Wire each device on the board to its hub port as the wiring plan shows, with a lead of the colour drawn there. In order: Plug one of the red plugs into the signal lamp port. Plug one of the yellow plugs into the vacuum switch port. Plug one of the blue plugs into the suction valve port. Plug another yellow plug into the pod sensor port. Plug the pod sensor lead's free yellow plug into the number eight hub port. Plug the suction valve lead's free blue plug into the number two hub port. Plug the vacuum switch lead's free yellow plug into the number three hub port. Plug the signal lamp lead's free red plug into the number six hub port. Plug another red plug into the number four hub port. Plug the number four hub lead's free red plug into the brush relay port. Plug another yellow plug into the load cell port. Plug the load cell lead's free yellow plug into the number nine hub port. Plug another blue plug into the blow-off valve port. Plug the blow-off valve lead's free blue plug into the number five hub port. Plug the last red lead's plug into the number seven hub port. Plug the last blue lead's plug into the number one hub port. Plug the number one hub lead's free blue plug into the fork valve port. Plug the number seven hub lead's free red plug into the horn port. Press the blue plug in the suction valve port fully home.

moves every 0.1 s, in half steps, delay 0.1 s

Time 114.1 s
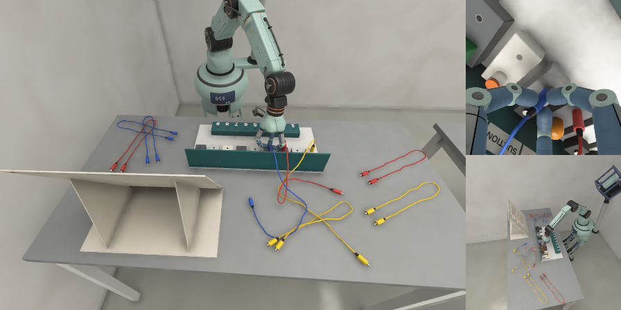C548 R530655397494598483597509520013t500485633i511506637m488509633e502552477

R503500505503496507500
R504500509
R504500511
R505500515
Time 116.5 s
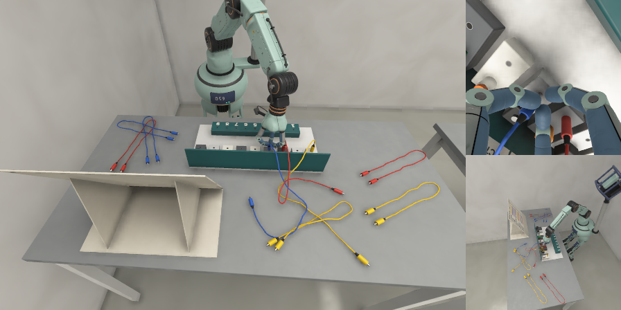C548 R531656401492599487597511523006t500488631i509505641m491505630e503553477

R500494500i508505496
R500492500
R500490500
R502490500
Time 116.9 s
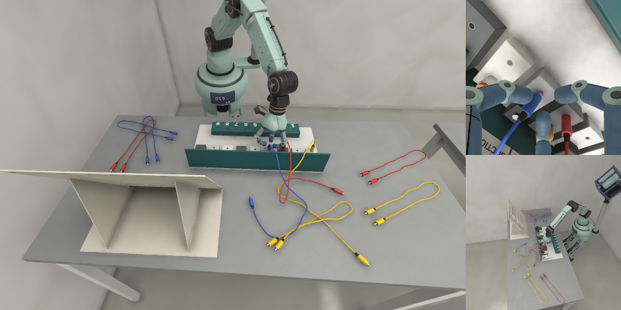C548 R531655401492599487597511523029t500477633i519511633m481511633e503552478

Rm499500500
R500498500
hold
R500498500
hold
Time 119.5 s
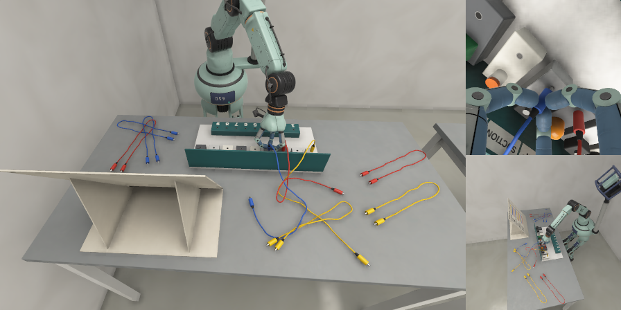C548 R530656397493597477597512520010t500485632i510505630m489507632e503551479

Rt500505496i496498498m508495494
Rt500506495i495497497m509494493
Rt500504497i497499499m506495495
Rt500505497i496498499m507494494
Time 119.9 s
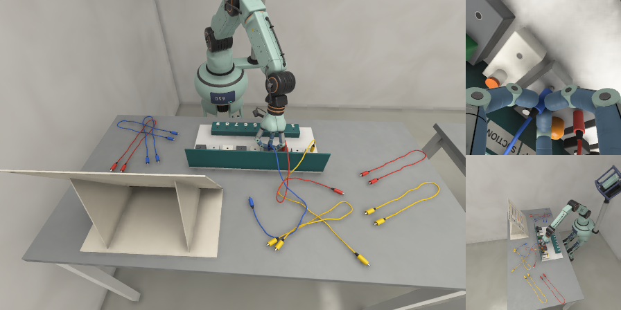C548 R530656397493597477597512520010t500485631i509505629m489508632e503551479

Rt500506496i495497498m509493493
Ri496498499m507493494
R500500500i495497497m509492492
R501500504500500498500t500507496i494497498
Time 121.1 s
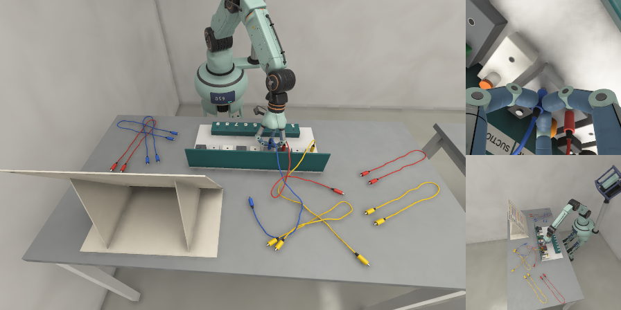C548 R531656400494597477597511520008t500485632i507503629m488508632e503549480

Rt500506497i497499498m508494494
Ri497499499m508495495
hold
Rt500505498i498499499
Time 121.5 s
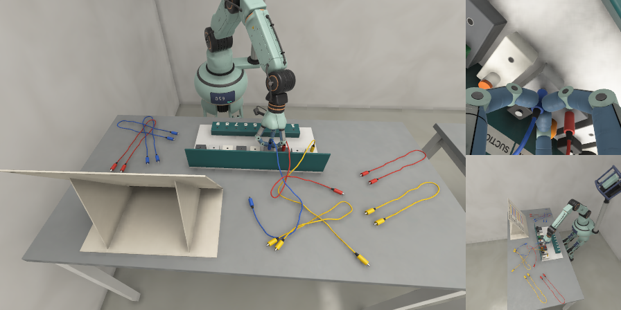C548 R531656400494597477597511520008t500485632i507504629m488508633e503549480

hold
R500506500499500498500m507495496
R500508500i499499500
R500508500499500498500t500504498m506495496
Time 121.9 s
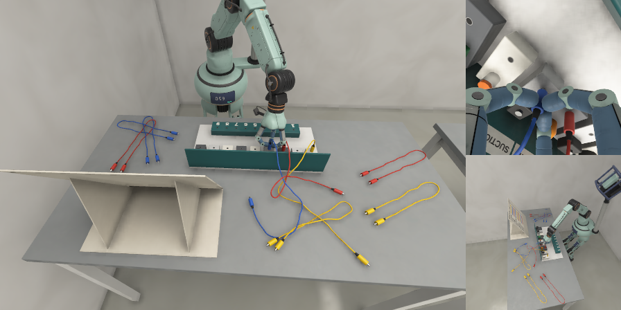C548 R531656400495597476597510520008t500485632i506504629m488508633e503549480

R500508500500500498500i499500500
R500508500
Rm506496497
Ri499500500
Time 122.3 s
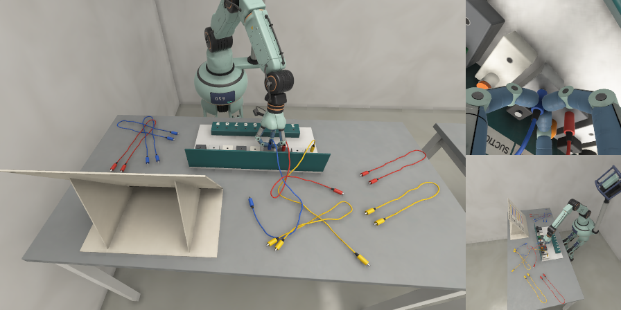C548 R531656400496597476598509520009t500485632i507504630m488508632e502549480

hold
hold
R500504500t500503499i501500500m504496497
R500500500t500499500i505503502m499499499
Rt500494501i510506503m494502500
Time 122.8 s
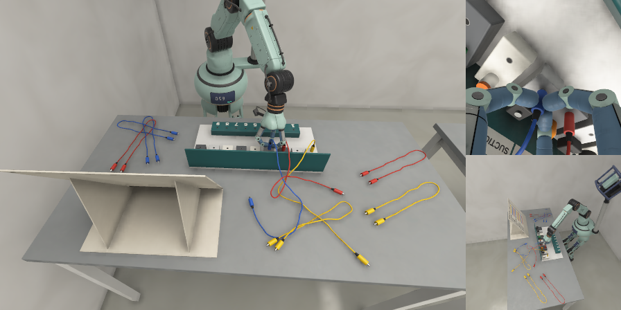C548 R531656400496597476598509520009t500485632i507504630m489508633e502549480

R500498498502500500500t500493501i511507502m492503500
R499492496508500500500t500494500m493503500
R499482494515500499500i504502500
R499478494516502500500t500499500m499500500
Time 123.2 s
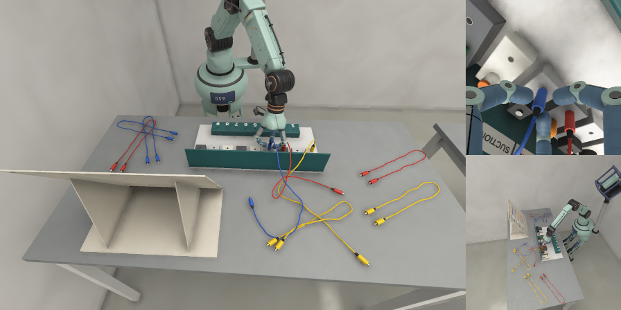C548 R531655399495598480598509520027t500478633i518511632m481511632e502549480

R499478494516502500500
R499484496
hold
hold
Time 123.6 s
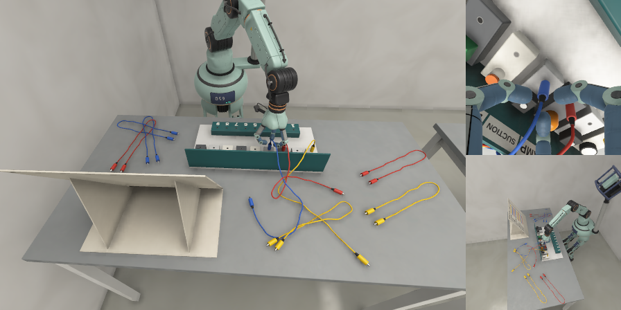C548 R531651399496599489598507520028t500477633i519511632m481511632e502552477

hold
Rt500506500i496498500m504498500
R499500498
Rt500505500i496498500m504498500
Rt500504500i496498500m504498500
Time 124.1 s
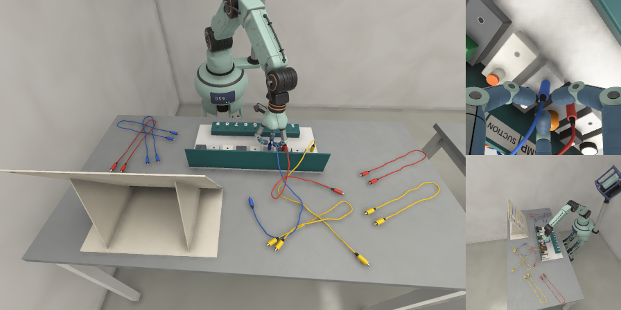C548 R531651398496599489598507520020t500483633i516509632m484509632e502552477

R500504500t500504500i496498500m504498500
R500508502t500504500i496497500m504498500
R500512502t500504500i496497500m504497500
R500512502t500505500i496497500m504497500
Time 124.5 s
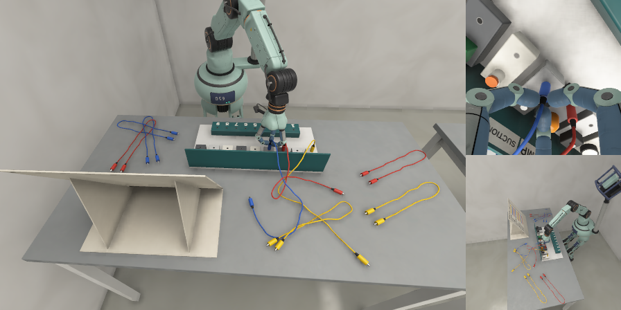C548 R531652399496599489598507520010t500487633i511507633m488507632e502552477

R500512502t500505500i496498500m504497500
R500514502t500502498i497499498m502499499
R500516502500500500500t500504496i495497496m505497497
R500516502t500505496i494496496m506496497
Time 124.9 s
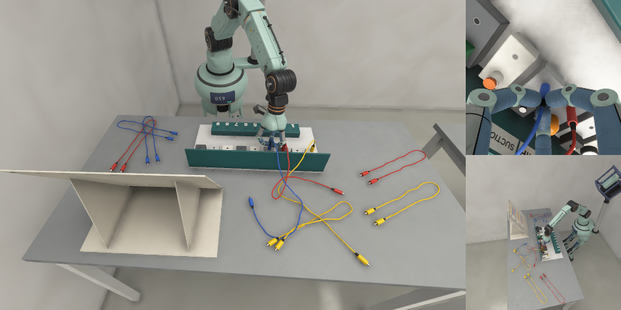C548 R531653399496599488598506520008t500488633i510506633m489506632e502553477

R498514501
hold
hold
hold
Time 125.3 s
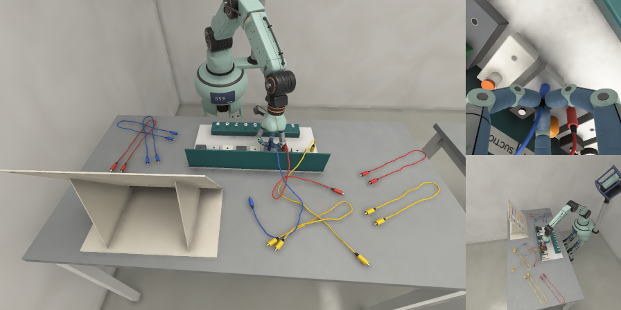C548 R531654399496599488598506520008t500488634i510505633m489506632e502553477

R500504500t500503498i496498498m504499499
R500496500t500492505i507505505m493505506
R502488500t500477509i521512509m480512510
R501476502t500472509i525515510m476515510
R501458504i519511506m482511506
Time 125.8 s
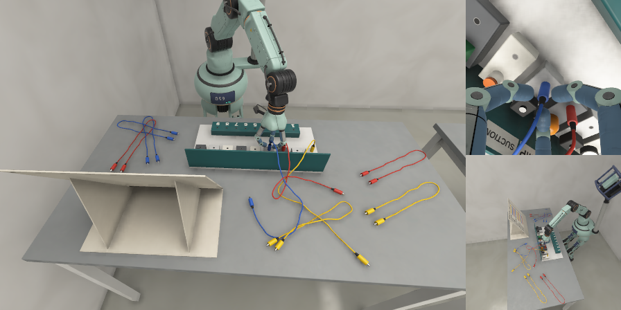C548 R531652399496599488598506520035t500473641i521512640m478513640e502552477

R501442504
R501428504t500496501
R501428504t500499499
R501454502t500499499
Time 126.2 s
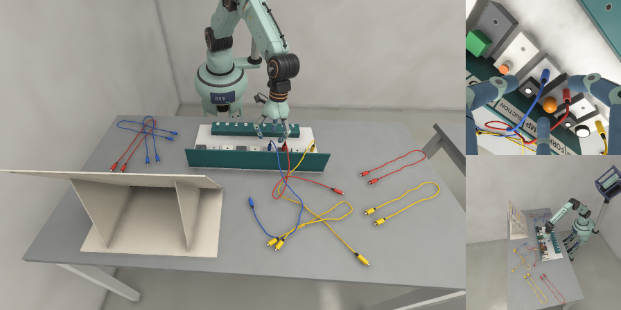C548 R531638400496599488598506520066t500459644i535520643m465521644e500546482

hold
hold
hold
R500482500
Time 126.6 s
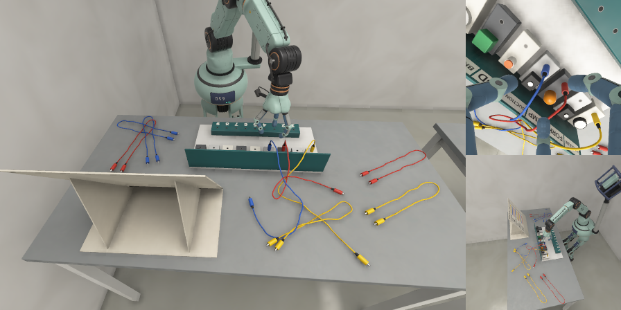C548 R531635400496599488598506520066t500458643i535520643m465521644e500546482

R500460500
R500442500
R500432500
R500426500
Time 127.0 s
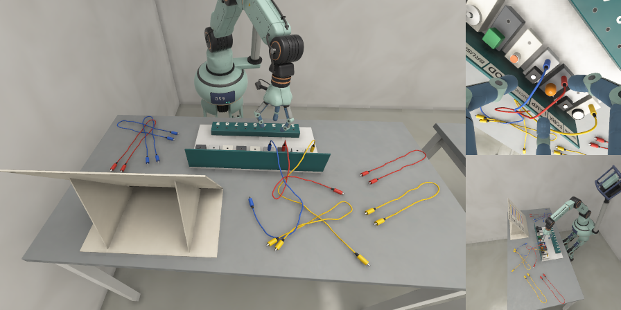C548 R531626400496599488598506520066t500458643i535520643m465521644e500544484

R500432500
R500444500
R500458500
R500478500
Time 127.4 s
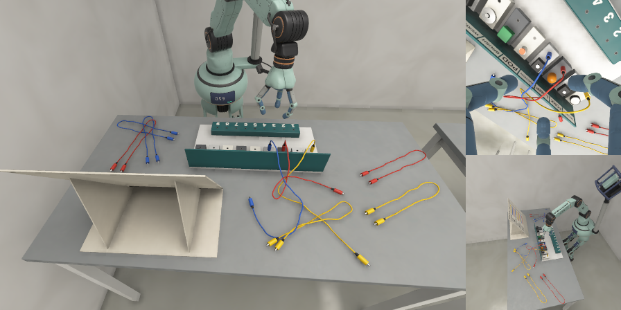C548 R531611400496599488598506520066t500458643i535520643m465521644e499541486

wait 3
R500500500
B500501500
B502503500
B504507500
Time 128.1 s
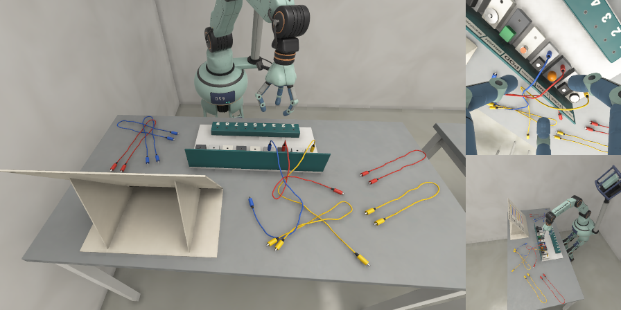C548 R531610400496599488598506520066t500458643i535520643m465521644e499541486

B506511500
B508514500
B510517501
B511520501
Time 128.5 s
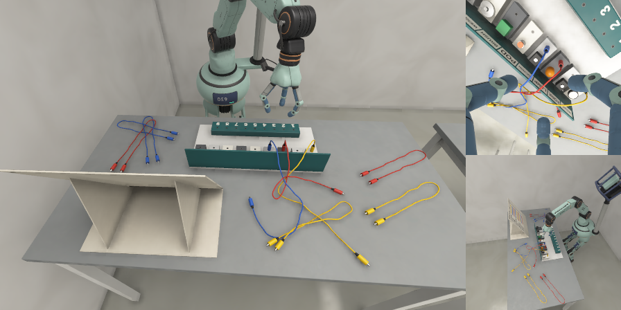C548 R536610398496599488598506520066t500458643i535520643m465521644e503541484

B513523500
B515527500
B516529501
B517531501
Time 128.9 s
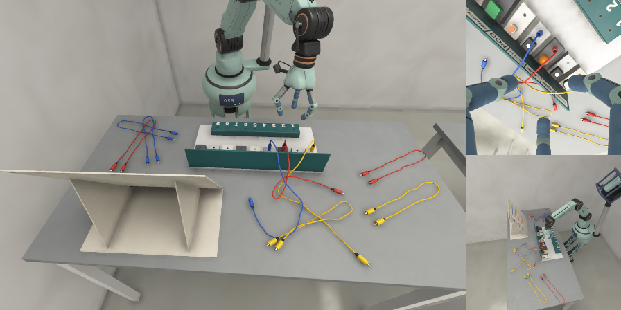C548 R546610394496599488598506520066t500458643i535520643m465521644e514541480

B519533500
B520535500
B521536501
B521537501
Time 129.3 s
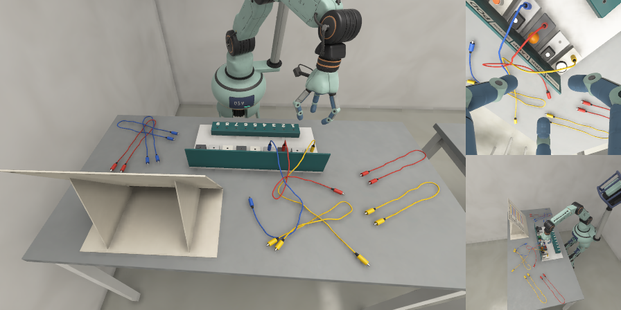C548 R561610387496599488598506521066t500458643i535520643m465521644e529541473

B522539501
B522539500
B522539500
B522539501
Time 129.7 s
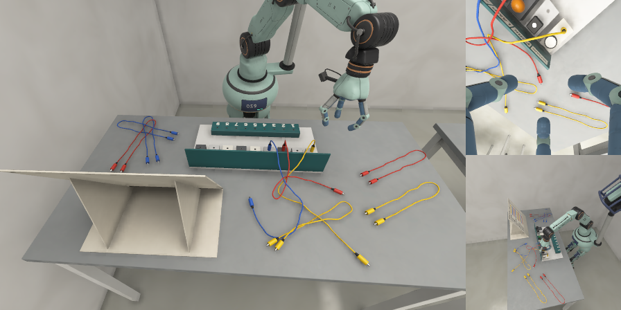C548 R579610380496599488598506521066t500458643i535520643m465521644e547541466

B522539501
B521537501
B521537501
B520535501
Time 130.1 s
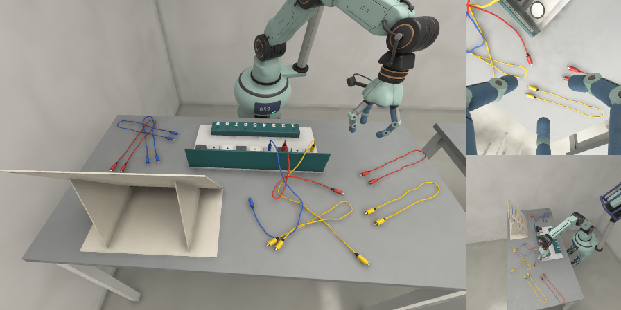C548 R599610371496599488598506521066t500458643i535520643m465521644e569541456

B518533500
B517531500
B516529500
B515526501
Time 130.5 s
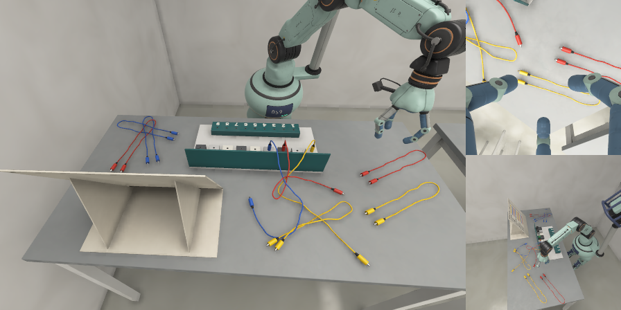C548 R613610366496599488598506521066t500458643i535520643m465521644e580541452

B514524501
B512521501
B509517500
B508514500
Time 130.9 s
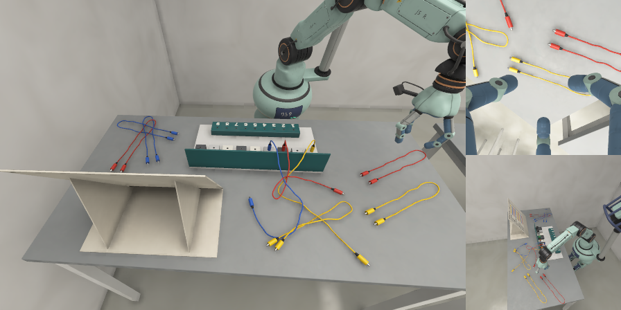C548 R625611361496599488597507521066t500458643i535520643m465521644e591541447

B506510500
B504507500
hold
hold
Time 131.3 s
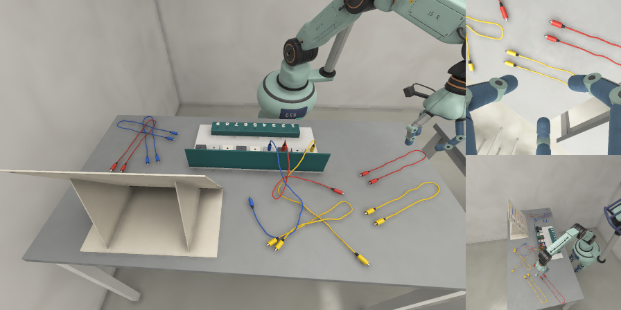C548 R629611359496599488597507521066t500458643i535520643m465521644e596541445

hold
hold
hold
hold
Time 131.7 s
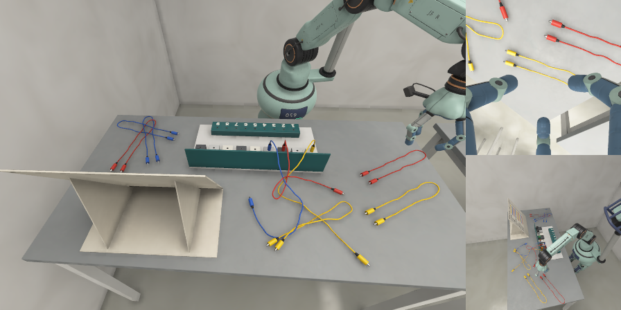C548 R629610359496599488597506521066t500458643i535520643m465521644e596541445

Rt500504503i499500502m501499502
Rt500526505i493498507m506496507
Rt500547502i484494511m514491510
Rt500560489i479492509m518489509
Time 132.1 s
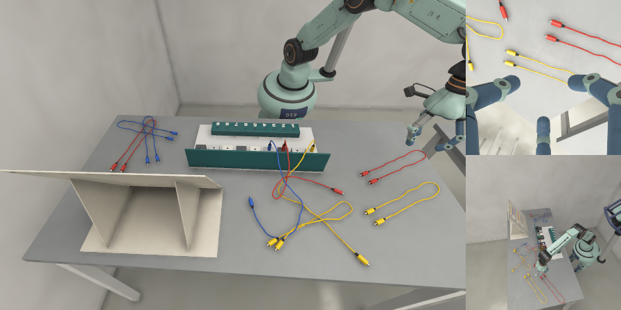C548 R629610359496599488597506521060t500466647i534521646m465520647e596541445

Rt500550482
Ri491496501m509494501
Rt500515489i496499500m503498500
Rt500501499i497499498m502499498
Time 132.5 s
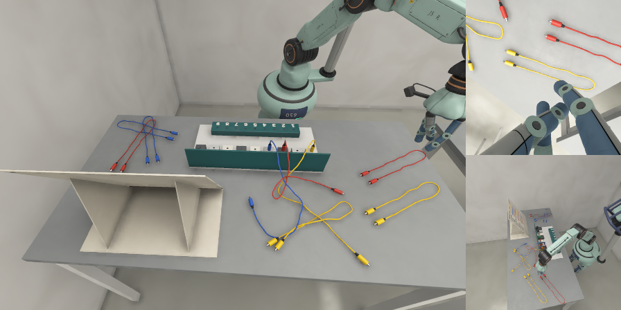C548 R629610359496599488597506521032t500529634i516514656m481510656e596541445

Rt500489507i495495490m505497490
Rt500477514i495493473m505498472
Rt500476512i504498459m500501462
Rt500482508i509502464m495503468
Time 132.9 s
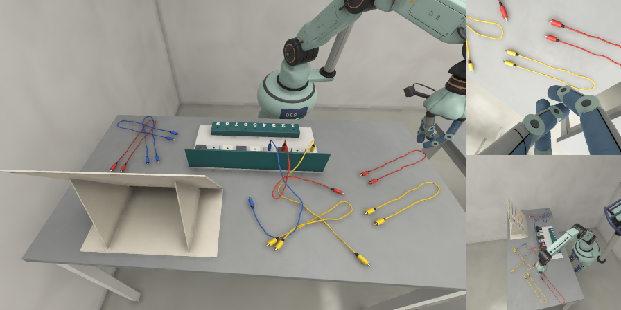C548 R629610359496599488597506521013t500522638i508507644m490505644e596541445

Rt500484507i504504479m497504481
Rt500491504i502503491m498502489
Rt500494502i501501497m498502494
hold
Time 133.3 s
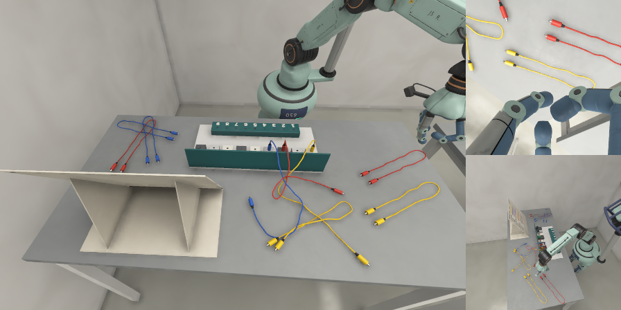C548 R629610359496599488597506521010t500504645i516509611m485508612e596541445

R484494496m499501499
R463484491t500499500
R438490486497506497500
R415504478493514494500
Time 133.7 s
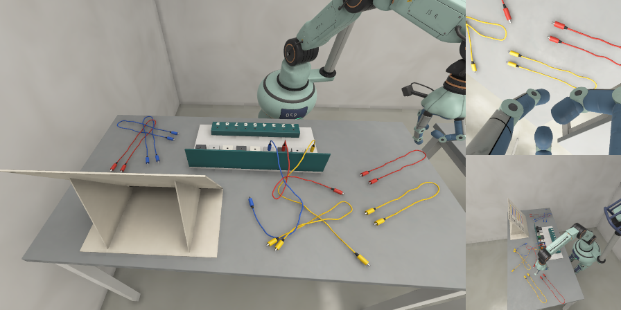C548 R626609358496599488597507521009t500500647i516509608m484510608e595541445

R399520475488522491500
R396530470484528490500
R392538469482532490500
R391542465482532488500
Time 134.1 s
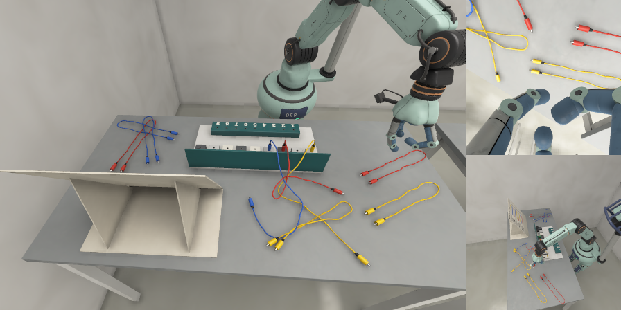C548 R606613353500598481600502506009t500500647i516509608m484510608e585536447

R396544464482530488500
R399546464482530490500
R400550463482532490500
R400552461482530490500
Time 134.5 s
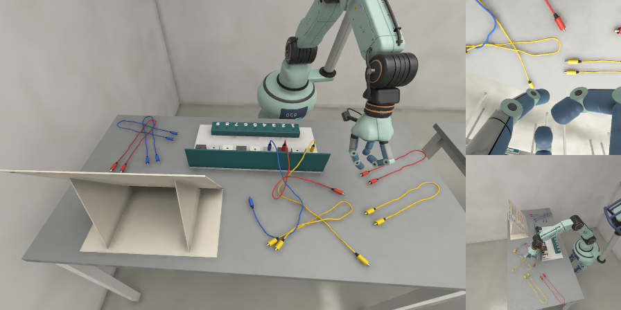C548 R583622344503595468598492483009t500500647i516509608m484510608e577536447

R399554456482530490500
R402554455484530490500
R402554453484528490500
R406554452484526490500
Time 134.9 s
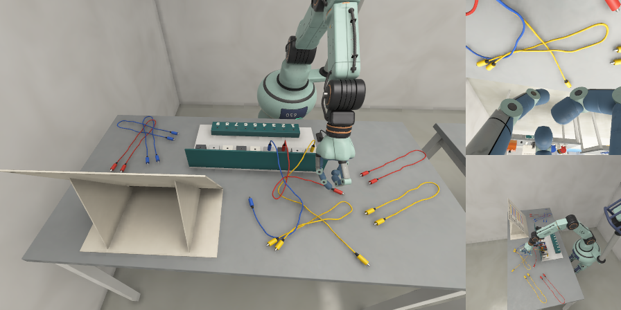C548 R562633335501590456591481463009t500500647i516509608m484510608e569541441

R405556447484526490500
R408556446484526490500
R416550446485524493500
R426544446487520493500
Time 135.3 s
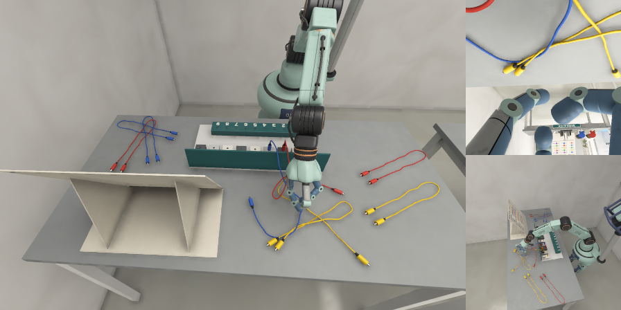C548 R539646322498584446579468447009t500500647i516509608m484510608e557556430

R441536452491514496500
R456524459494508499500
R477514474
R494506490498500500500
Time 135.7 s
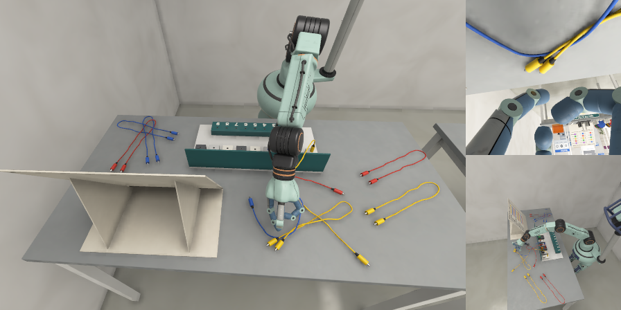C548 R527653313495581442573463442009t500500647i516509608m484510608e553566425

hold
R500498500
hold
R500500500
